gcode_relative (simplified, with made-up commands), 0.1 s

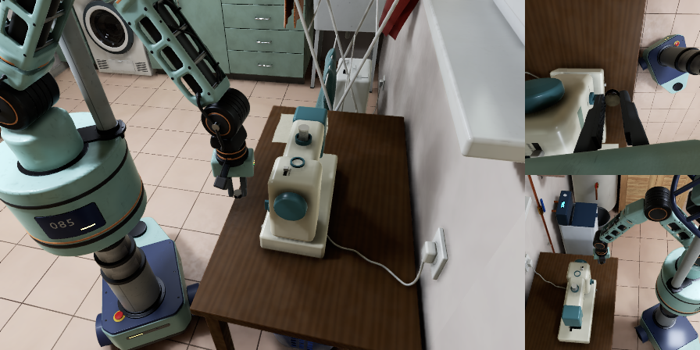R 306 417 233, 0 0 -100, -35 -94 0, 19. Camera 874 324 829, -71 19 -68, 31 95 -5

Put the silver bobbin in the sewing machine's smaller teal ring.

G91 G1 X-4.4 Y14.1 Z12.4 A0.1 B0.1 C-4.0 S0.0
